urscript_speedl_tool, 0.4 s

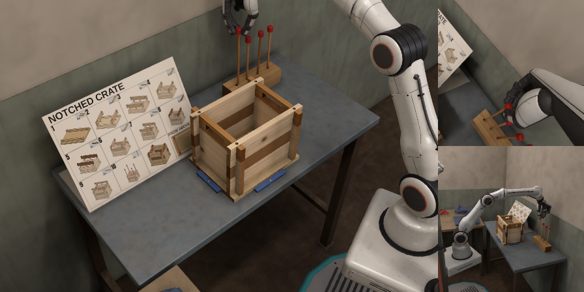R 63 843 1327, -1 100 0, -87 -1 49, 10, tips 21 50 176, 34 83 178, 9 81 177, -14 57 84, -31 58 76. Base. Camera 1925, 0 72 69, 100 0 0

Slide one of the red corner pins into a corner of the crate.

speedl(in_tool([0.187, -0.028, -0.154, -0.02, -0.01, 0.00]), a=5)
rq_move(255)
set_thumb([0.000, 0.005, 0.000])
set_index([0.000, -0.003, -0.001])
set_middle([0.000, -0.003, 0.001])
set_ring([-0.001, 0.005, -0.009])
set_little([-0.001, 0.003, -0.007])
set_base([0.000, 0.000, 0.000])
